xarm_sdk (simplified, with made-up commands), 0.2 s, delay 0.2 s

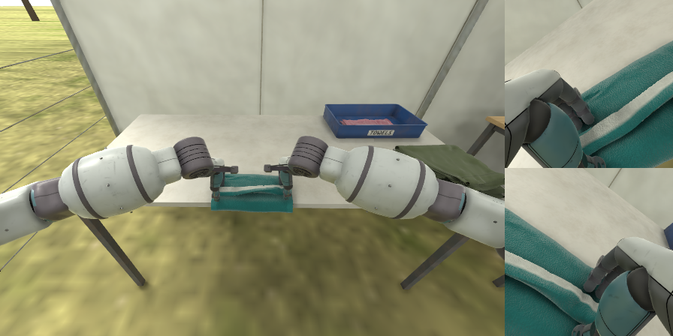R 764 -118 36, 1 0 -100, 100 -1 1, 53, tips 21 22 153, 30 95 155, 6 95 155. L 755 123 37, 0 0 -100, -100 0 0, 52, tips 21 -22 153, 30 -94 155, 6 -96 154. Base. Head 0 39. Camera 236 0 555, 78 0 -63, 0 -100 0
right.set_servo_cartesian([764.2, -117.8, 35.7, 179.6, 0.2, 89.7])
right.set_gripper_position(377)
right.move_thumb(21.4, 22.0, 153.0)
right.move_index(29.8, 94.8, 154.6)
right.move_middle(5.8, 95.4, 154.6)
left.set_servo_cartesian([754.7, 123.2, 36.6, 180.0, 0.0, -90.0])
left.set_gripper_position(374)
left.move_thumb(21.2, -22.4, 153.2)
left.move_index(29.9, -94.3, 154.8)
left.move_middle(6.1, -96.1, 154.4)
base.move(0.0, 0.0, 0.0)
head.move(0.1, 39.0)

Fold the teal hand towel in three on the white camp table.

right.set_servo_cartesian([756.3, -117.4, 35.8, 179.6, 0.2, 89.7])
right.set_gripper_position(353)
right.move_thumb(21.4, 26.1, 152.5)
right.move_index(29.8, 90.7, 154.1)
right.move_middle(5.8, 92.6, 154.1)
left.set_servo_cartesian([752.2, 122.6, 36.8, 180.0, 0.0, -90.1])
left.set_gripper_position(326)
left.move_thumb(21.4, -26.6, 153.2)
left.move_index(29.9, -89.4, 154.8)
left.move_middle(6.2, -91.8, 154.4)
base.move(0.0, 0.1, 0.0)
